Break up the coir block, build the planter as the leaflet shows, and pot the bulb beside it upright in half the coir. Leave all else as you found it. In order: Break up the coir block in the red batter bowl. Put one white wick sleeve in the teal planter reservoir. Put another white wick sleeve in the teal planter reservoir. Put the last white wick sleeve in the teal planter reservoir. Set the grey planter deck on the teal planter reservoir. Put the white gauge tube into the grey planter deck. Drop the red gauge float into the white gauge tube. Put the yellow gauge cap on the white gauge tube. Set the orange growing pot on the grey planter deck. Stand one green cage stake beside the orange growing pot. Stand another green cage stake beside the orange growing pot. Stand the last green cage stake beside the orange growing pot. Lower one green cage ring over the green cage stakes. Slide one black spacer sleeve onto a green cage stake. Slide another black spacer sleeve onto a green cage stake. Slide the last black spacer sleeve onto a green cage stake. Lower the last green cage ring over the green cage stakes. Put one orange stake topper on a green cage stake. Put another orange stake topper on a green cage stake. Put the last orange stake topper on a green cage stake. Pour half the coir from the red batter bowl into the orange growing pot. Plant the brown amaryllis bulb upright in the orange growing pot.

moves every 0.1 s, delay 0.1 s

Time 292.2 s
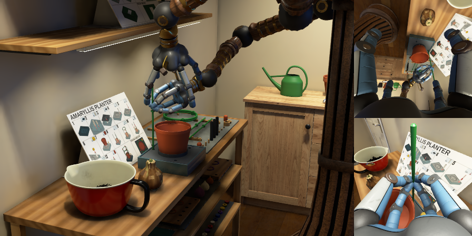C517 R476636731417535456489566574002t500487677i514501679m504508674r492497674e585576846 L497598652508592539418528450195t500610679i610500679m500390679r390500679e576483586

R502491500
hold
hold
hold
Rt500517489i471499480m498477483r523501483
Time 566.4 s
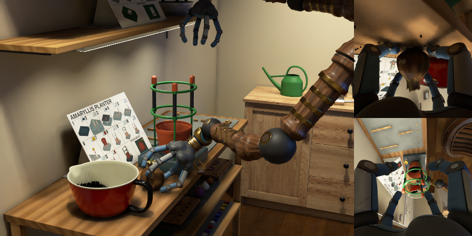C517 R525573777486597478522482404109t500435679i564500679m500564679r436500679e638527789 L480684660423561483558556440103t500562679i560500679m500439679r440500679e576624577

L513492501
L517488502t500504500
L519485503t500494500
L519485502500500500500t500498500i497500500m500503500r502500501
L516484501500503499500t500493500i491500500m500509500r508500501
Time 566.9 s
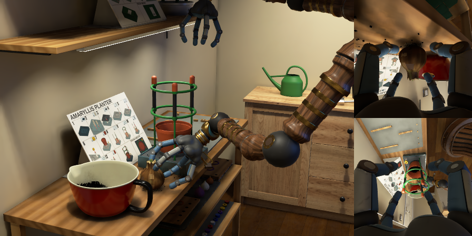C517 R525573777486597478522482404109t500435679i564500679m500564679r436500679e638527789 L487679661423561483558556441112t500570679i561500679m500439679r439500679e578626576

L512483498499506498500t500490499i488500500m500512500r512500500
L504481492498512496500t500487500i487500500m500513500r513500500e496495476
L497479488498519493500t500487500i487500500m500513500r513500500e491490464
L492477486497523492500t500488500i489500500m500511500r512500500e487485458
L491477486496525492500t500487500i494500500m500506500r506500500e484479459
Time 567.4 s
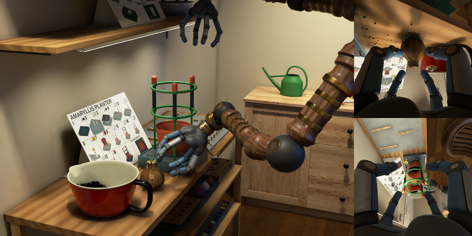C517 R525573777486597478522482404109t500435679i564500679m500564679r436500679e638527789 L491669660425566496549551429082t500555679i547500679m500453679r453500679e579625564

L490478488495526493500t500494499i498500499m500502499r502500499e480473461
L490479490495526494500t500495498i491500497m500509497r509500497e476469464
L491480492494526494500t500497500i498500500m500502500r502500500e473465469
L491480494493526495500t500497499i497500499m500503499r503500499e472460474
L490481495493526495500t500492497i491500496m500509496r510500496e471457479
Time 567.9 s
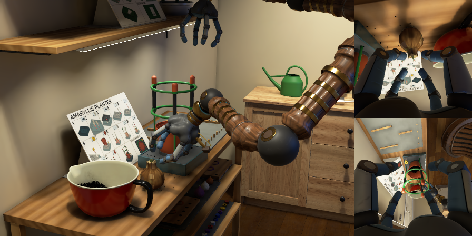C517 R525573777486597478522482404109t500435679i564500679m500564679r436500679e638527789 L487659655438575522514538409059t500542678i536500678m500464678r464500678e569611543

L491483496492525496500t500499501i502500501m500498501r498500501e470456485
L491485498491525496500t500500501i499500500m500501500r502500500
L491487500490525496500t500495499i493500498m500507498r507500498
L491488501490525497500t500499500i501500500m500499500r499500500
L492489502489524497500t500501501i506500502m500494502r494500502
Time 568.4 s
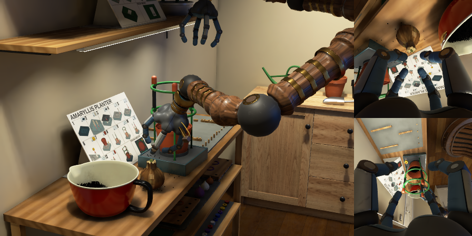C517 R525573777486597479522482404109t500435679i564500679m500564679r436500679e638527789 L482650655459585533467520408047t500536677i531500676m500469676r470500676e554587535

L493491503488524497500
L493493504488524497500i505500502
L494496505487523497500
L495498505486522496500
L496501505486522496500e482477539
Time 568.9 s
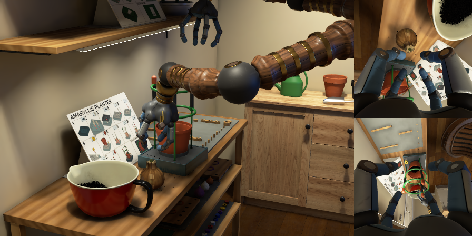C517 R525573777486597479522482404109t500435679i564500679m500564679r436500679e638527789 L478648657478594526430503429058t500539679i539500679m500461679r462500679e541568543

L497505505486522495500e484481544
L498509505486521494500
L499512504486520493500
L501516502488516494500
L502518501492511495500
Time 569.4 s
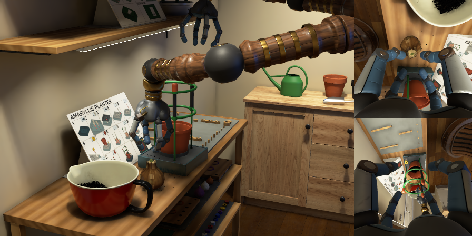C517 R525573777486597479522482404109t500435679i564500679m500564679r436500679e638527789 L477652659495600508409498459058t500539679i539500679m500461679r462500679e534559565

L502512499496505498500
L501503498499501500500
hold
hold
L498510499
